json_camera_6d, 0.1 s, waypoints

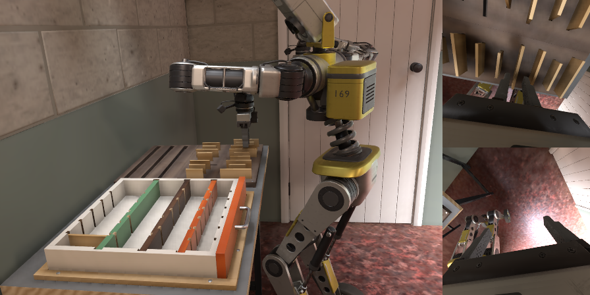R 369 -299 1705, 6 95 30, 58 -28 77, 110. L 92 -18 1386, 6 95 30, 16 -30 94, 26. Base. Camera 455, -6 -95 -30
{"right": {"position": [0.369, -0.299, 1.705], "rotation": [-0.815, -0.123, 0.566, 0.576, -0.277, 0.769], "gripper": 0.110}, "left": {"position": [0.092, -0.018, 1.386], "rotation": [-0.984, 0.012, 0.175, 0.164, -0.303, 0.939], "gripper": 0.026}, "base": [0.000, 0.000, 0.000]}

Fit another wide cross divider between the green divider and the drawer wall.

{"right": {"position": [0.368, -0.299, 1.705], "rotation": [-0.815, -0.123, 0.566, 0.576, -0.277, 0.769], "gripper": 0.110}, "left": {"position": [0.093, 0.009, 1.394], "rotation": [-0.985, 0.007, 0.175, 0.165, -0.300, 0.940], "gripper": 0.026}, "base": [0.000, 0.000, 0.000]}
